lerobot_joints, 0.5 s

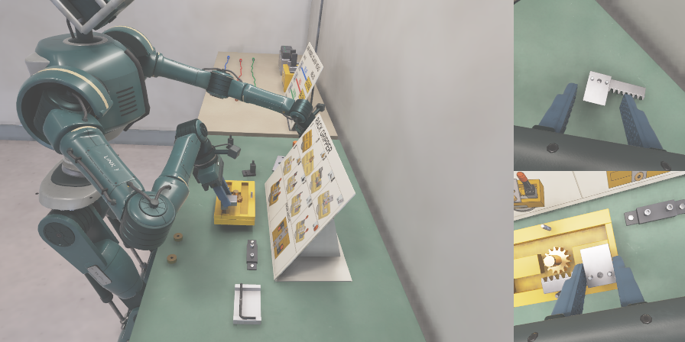R joints 61 43 -79 133 -136 95 83, 384 -130 104, 41 0 -91, 1 -100 0, 32. L joints 69 16 -71 47 -146 73 71, 698 242 69, 44 35 -83, 59 -81 -2, 52. Torso joints 422. Base. Camera 435 -957 705, 3 85 -53, 100 -1 5
{"right_j1.pos": 61.0, "right_j2.pos": 43.3, "right_j3.pos": -78.8, "right_j4.pos": 132.9, "right_j5.pos": -135.6, "right_j6.pos": 94.9, "right_j7.pos": 82.8, "right_grip.pos": 29, "left_j1.pos": 69.0, "left_j2.pos": 16.1, "left_j3.pos": -71.4, "left_j4.pos": 47.0, "left_j5.pos": -145.8, "left_j6.pos": 72.9, "left_j7.pos": 70.6, "left_grip.pos": 47, "t1.pos": 421.7, "forward.pos": 0.0, "left.pos": 0.0, "turn_left.pos": 0.0}

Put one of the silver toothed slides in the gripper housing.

{"right_j1.pos": 59.5, "right_j2.pos": 43.2, "right_j3.pos": -79.6, "right_j4.pos": 131.5, "right_j5.pos": -137.7, "right_j6.pos": 93.1, "right_j7.pos": 82.9, "right_grip.pos": 0, "left_j1.pos": 69.0, "left_j2.pos": 16.1, "left_j3.pos": -71.4, "left_j4.pos": 47.1, "left_j5.pos": -145.8, "left_j6.pos": 73.0, "left_j7.pos": 70.7, "left_grip.pos": 47, "t1.pos": 421.8, "forward.pos": 0.0, "left.pos": 0.0, "turn_left.pos": 0.0}
